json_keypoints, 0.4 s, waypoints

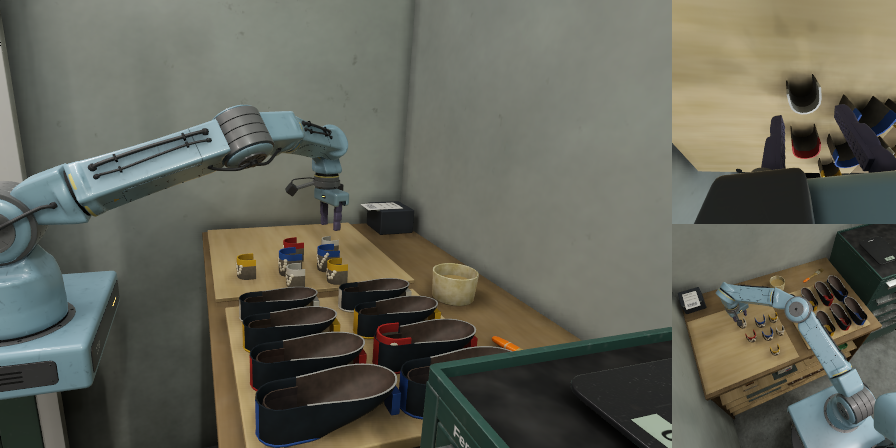R 674 279 93, -1 -1 -100, 26 -96 1, 51. Camera 357 -820 416, 29 92 -28, 96 -29 3
{"arm": {"points": [674.6, 280.2, 213.3, 664.3, 313.3, 93.1, 682.9, 245.1, 93.5]}}

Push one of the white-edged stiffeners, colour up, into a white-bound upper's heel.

{"arm": {"points": [676.9, 278.3, 194.4, 665.8, 311.1, 74.2, 686.2, 243.5, 74.6]}}
